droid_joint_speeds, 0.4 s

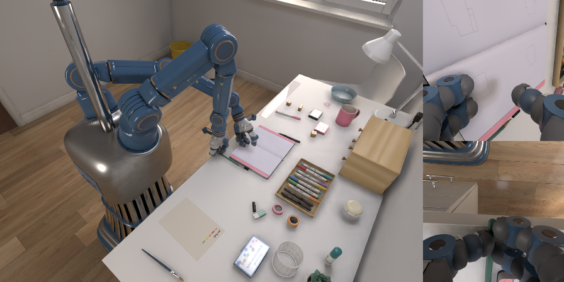R joints 12 44 -22 132 41 -4 -69, 304 -310 16, 1 0 -100, 100 1 1, 0, tips 0 -11 107, 15 9 111, -15 8 112. L joints -26 104 46 41 137 -40 -50, 419 -404 48, -11 -60 -79, -15 -78 61, 36, tips 0 30 116, 15 -29 117, -15 -28 117. Torso joints 166. Camera -336 -767 886, 55 43 -72, 62 -78 1

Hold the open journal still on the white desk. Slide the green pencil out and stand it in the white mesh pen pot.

[-0.28, -0.12, -0.21, 0.10, 0.05, 0.12, 0.03, 1.00, 0.000, 0.004, -0.001, 0.000, -0.005, 0.000, 0.000, -0.003, -0.002, 0.00, 0.00, 0.00, 0.00, 0.00, 0.00, 0.00, 0.66, 0.000, 0.000, 0.000, 0.000, 0.000, 0.000, -0.003, 0.000, -0.002, 0.000]
